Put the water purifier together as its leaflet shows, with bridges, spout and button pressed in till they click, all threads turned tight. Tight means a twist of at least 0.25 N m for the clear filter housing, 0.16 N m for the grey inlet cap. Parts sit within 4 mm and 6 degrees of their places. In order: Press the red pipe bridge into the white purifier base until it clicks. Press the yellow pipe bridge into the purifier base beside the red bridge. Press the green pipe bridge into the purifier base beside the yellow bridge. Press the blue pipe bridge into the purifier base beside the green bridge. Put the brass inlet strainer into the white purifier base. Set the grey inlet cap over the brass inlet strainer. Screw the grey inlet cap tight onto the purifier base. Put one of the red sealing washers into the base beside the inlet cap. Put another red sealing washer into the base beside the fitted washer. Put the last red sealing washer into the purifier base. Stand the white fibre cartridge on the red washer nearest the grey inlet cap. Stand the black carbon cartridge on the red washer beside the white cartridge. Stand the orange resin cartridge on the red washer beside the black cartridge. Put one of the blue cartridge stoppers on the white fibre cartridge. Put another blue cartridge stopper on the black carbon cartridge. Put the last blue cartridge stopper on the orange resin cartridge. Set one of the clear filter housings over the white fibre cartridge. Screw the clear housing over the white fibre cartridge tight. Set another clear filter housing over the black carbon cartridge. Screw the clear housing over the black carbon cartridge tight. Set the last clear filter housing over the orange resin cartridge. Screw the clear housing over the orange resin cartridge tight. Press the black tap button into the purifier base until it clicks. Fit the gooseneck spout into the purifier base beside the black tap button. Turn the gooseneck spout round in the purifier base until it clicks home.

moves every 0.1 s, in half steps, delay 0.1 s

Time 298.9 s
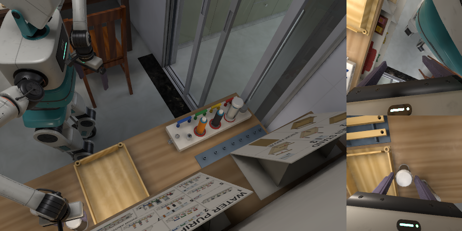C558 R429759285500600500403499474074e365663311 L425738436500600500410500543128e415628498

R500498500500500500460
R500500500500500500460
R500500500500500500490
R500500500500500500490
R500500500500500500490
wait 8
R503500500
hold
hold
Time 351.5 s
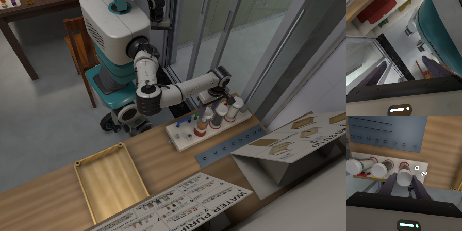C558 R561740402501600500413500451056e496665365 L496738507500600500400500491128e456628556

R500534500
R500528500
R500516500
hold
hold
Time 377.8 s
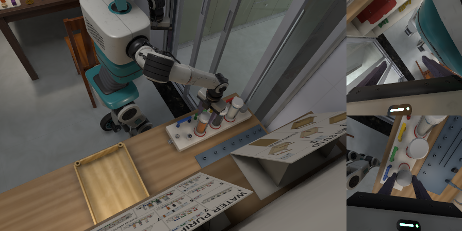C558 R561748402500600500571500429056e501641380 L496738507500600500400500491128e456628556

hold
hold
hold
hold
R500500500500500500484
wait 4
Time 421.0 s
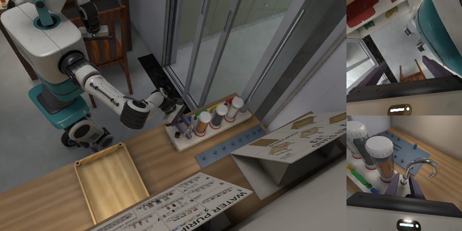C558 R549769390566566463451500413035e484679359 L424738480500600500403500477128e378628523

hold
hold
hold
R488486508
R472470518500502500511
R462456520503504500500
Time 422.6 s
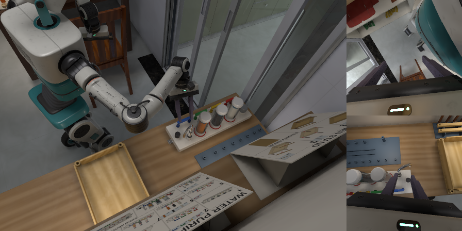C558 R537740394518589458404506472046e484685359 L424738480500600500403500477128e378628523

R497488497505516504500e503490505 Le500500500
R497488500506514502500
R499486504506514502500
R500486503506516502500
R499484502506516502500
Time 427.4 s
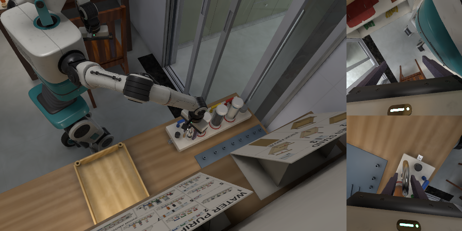C558 R546771390502600502429500571046e487659372 L424738480500600500403500477128e379628523

R500500500500500500460
R500500500
R500500500500500500469
hold
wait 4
R500500500500510500500
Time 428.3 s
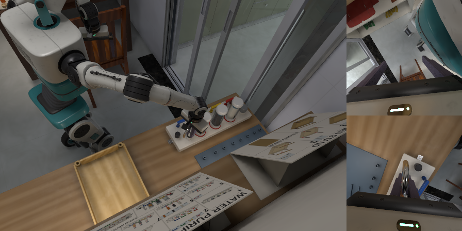C558 R546771390502600502429499571017e487659372 L424738480500600500403500477128e379628523

R500500500500520500500
R500500500500528500500
R500500500500534500500
R500500500500538500500
R500500500500538500500e506488521
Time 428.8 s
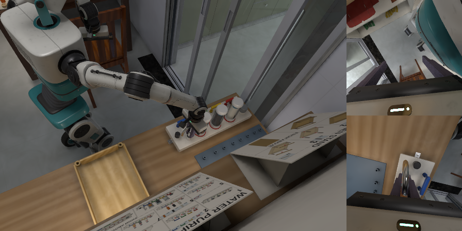C558 R546771390502600502445499583017e487658374 L424738480500600500403500477128e379628523

R502500501499536502500
R502500501499536502500
R500500500500536500500
R500500500500538500500
R499500502500538500500
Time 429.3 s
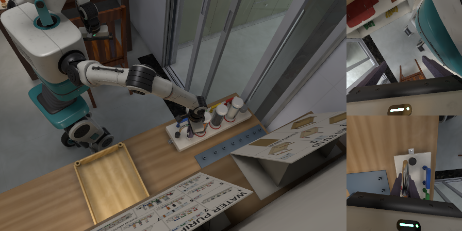C558 R546771391502600501477499597017e488655378 L424738480500600500403500477128e379628523

R500500503500536500500
R500500500500536500500
R500498500500536503500
R502500501500536503500
R502500501500536500500
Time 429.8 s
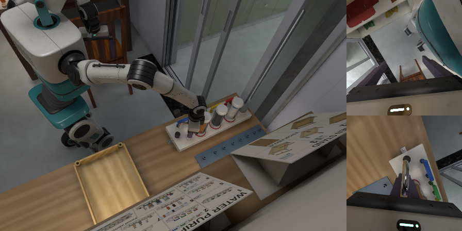C558 R546770391501600501513499599017e489653382 L424738480500600500403500477128e379628523

R500500500500536500500
R500500500500536500500
R500500500500538500500
R500498500500538500500
R502498501499536502500
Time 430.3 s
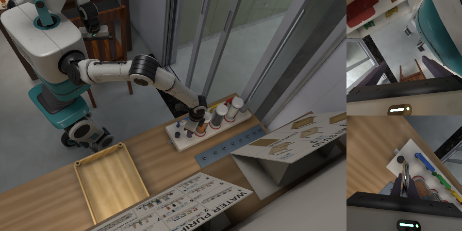C558 R546771391501600500546499589017e490652386 L424738480500600500403500477128e379628523

R502500501500536503500
R502500501502536501500
R500500500500536500500
R500500500500536500500
R502500501500534500500
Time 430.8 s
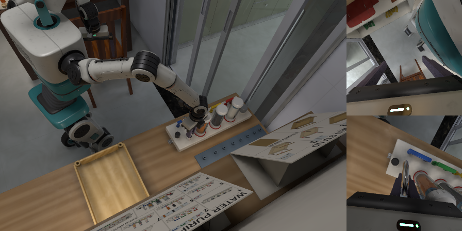C558 R546770391500600500574500567017e491652390 L424738480500600500403500477128e379628523

R502504501500528500500
R500510500500520500500
R500520500500510500500
R500530500
R500532500
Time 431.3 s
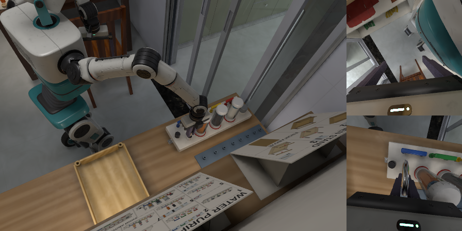C558 R546771391500600500587500549017e492652393 L424737480501600500403501477128e379628523

R500528500
R500518500
R500506500
R502500501
R500496503
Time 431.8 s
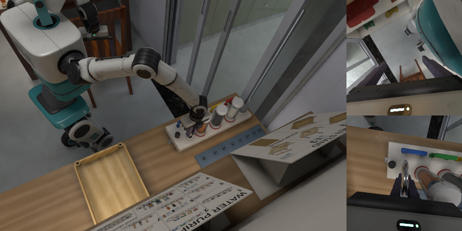C558 R546771391500600500587500549017e492652393 L424738480500600500403500477128e379628523

R500494503
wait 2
R500496503500498500518
R502498501500500500500
hold
R497500500
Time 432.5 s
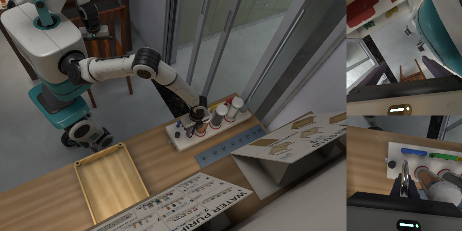C558 R546771391500600500588500548027e492652393 L424737480500600500403500477128e378628523

hold
R498502499
hold
hold
R500480500
R500458500
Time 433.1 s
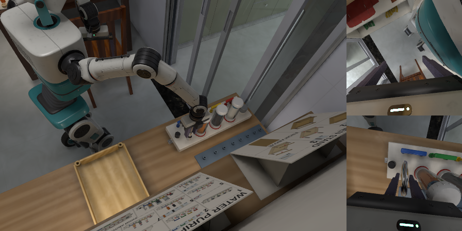C558 R546771391500600500587500548035e492652393 L424738480500600500403500477128e379628523

R500442500
R500434500499500502520
R500424500e467466483
R498416499e460468460
R491408495e454470450
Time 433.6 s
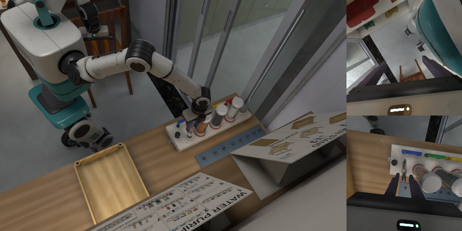C558 R546755391500600500587501548035e486643392 L424738480500600500403500477128e379628523

R479410487500500500500e446472443
R450440473e435476431
R422474456e426484421
R411498447e421496417
R410510449e422508419
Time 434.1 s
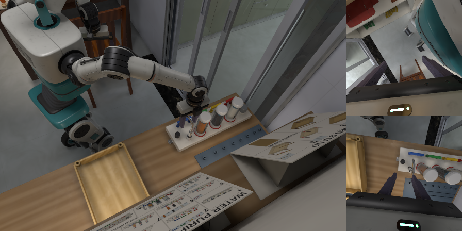C558 R536736385500600500588500548055e469636374 L424738480500600500403500477128e379628523

R413516451e422518425
R420514455e425524433
R438510465e441522449
R457508476e461518466
R478506489e480512483
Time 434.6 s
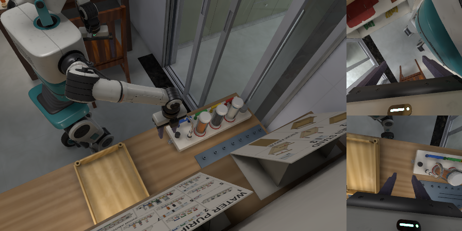C558 R514739373501600500587499548055e448640355 L424737480500600500403500477128e378628523

hold
hold
hold
hold
hold
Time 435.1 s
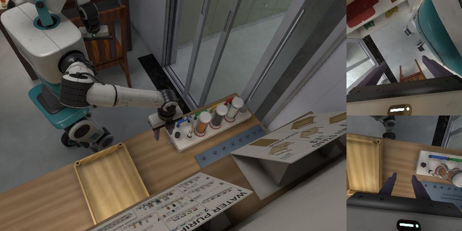C558 R511740371500600500587500548055e445642353 L424738480500600500403500477128e378628523

R521508503500498500492
R544516507
R572528512500496500500
R590534514500494500500
R601536518500494500500
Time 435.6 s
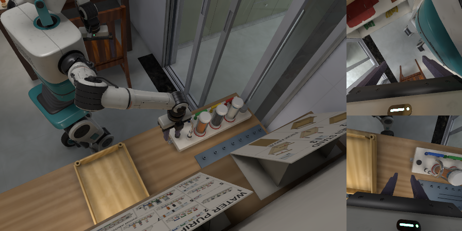C558 R523744373499600500586501551047e455646354 L424738480500600500403500477128e378628523

R605538519500494497500
R602540522500494497500
R590544530500492497500
R552552547500494497500
R515554563500494497500
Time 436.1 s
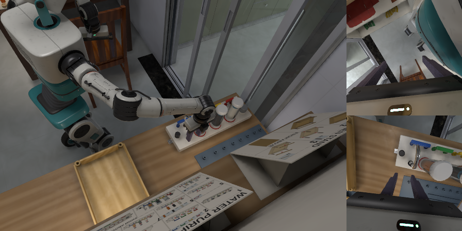C558 R548755380499600500583501556047e479665358 L424738480500600500403500477128e378628523

R492540556500494497500
R483524541
R487510521
hold
hold
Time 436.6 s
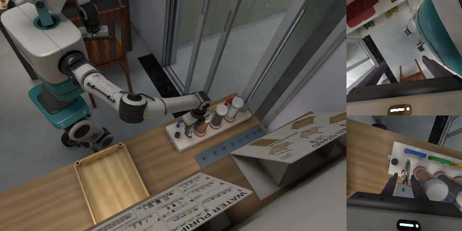C558 R546763390500600500581500558047e483671360 L424738480500600500403500477128e378628523

hold
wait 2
R500516500
R500532503
R499538502
R500532500
